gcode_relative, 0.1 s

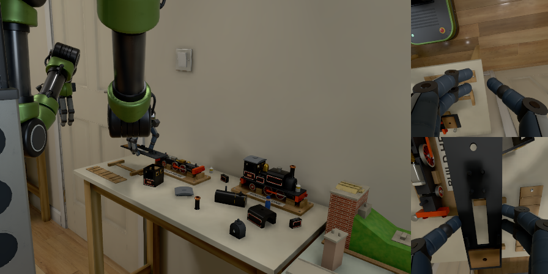R 486 241 91, -1 2 -100, -100 1 1, 52, tips 0 -33 144, 12 36 146, -12 36 146. L 294 439 192, 0 -1 -100, 24 97 -1, 20, tips 0 19 146, 12 -18 147, -12 -18 147. Base. Camera -269 -682 452, 74 62 -25, 65 -76 4

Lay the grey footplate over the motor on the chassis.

T1 G91 G1 X6.3 Y-18.4 Z-0.4 A0.0 B0.0 C0.0 S36.8
T2 G91 G1 X0.0 Y0.0 Z0.0 A0.0 B0.0 C0.0 S20.6
